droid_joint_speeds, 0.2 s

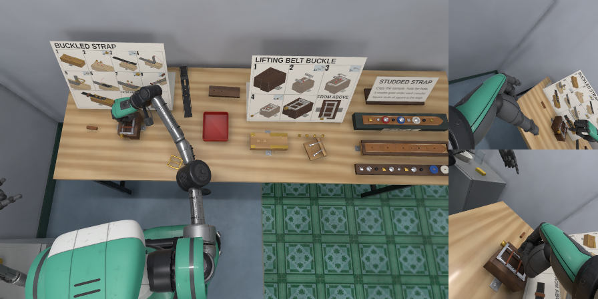R joints 92 3 -48 41 98 -84 -64, 625 62 98, -4 25 -97, -12 96 25, 0, tips 21 44 80, 17 48 125, 6 43 74, -10 40 66, -22 39 60. L joints -2 27 72 143 78 -90 84, 367 410 192, 70 -65 -29, -57 -76 32, 72, tips 15 12 123, 15 -106 124, 6 -44 75, -10 -40 67, -21 -39 60. Torso joints 168. Base. Camera 171 -299 1149, 28 -3 -96, -8 -100 1

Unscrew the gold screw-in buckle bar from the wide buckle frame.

[-0.03, 0.00, -0.01, 0.08, -0.03, 0.06, 0.09, 1.00, 0.000, 0.000, 0.000, 0.000, 0.000, 0.000, 0.000, 0.000, 0.000, 0.000, 0.000, 0.000, 0.000, 0.000, 0.000, 0.00, 0.00, 0.00, 0.01, 0.00, 0.00, 0.01, 0.25, 0.000, 0.000, 0.000, 0.000, 0.000, 0.000, 0.000, 0.000, 0.000, 0.000, 0.000, 0.000, 0.000, 0.000, 0.000, 0.000, 0.009, -0.031, 0.02]
